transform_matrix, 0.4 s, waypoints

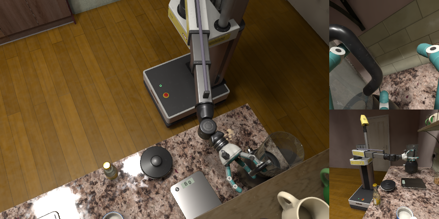R 313 927 244, -22 98 1, 47 11 -88, 116, tips 0 -66 147, 57 33 147, -57 33 147. Camera 720 966 1268, -21 -38 -90, -90 44 3
matrix: 0.858 0.467 -0.215 0.313 0.184 0.111 0.977 0.927 0.480 -0.877 0.009 0.244; gripper: 0.116; thumb: 0.000 -0.066 0.147; index: 0.057 0.033 0.147; middle: -0.057 0.033 0.147

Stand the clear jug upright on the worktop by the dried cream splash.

matrix: 0.858 0.467 -0.215 0.309 0.184 0.112 0.977 0.943 0.480 -0.877 0.011 0.244
